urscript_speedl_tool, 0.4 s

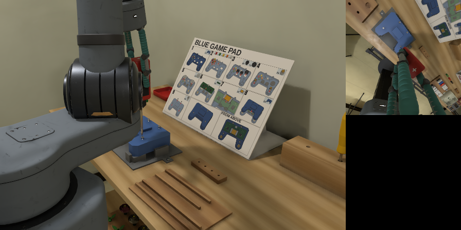R -97 255 788, 10 99 9, 79 -13 60, 49. Base. Camera 486, 0 41 91, 100 0 0

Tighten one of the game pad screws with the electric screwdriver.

speedl(in_tool([0.005, 0.006, 0.018, 0.06, -0.04, -0.03]), a=5)
rq_move(236)
set_base([0.000, 0.000, 0.000])
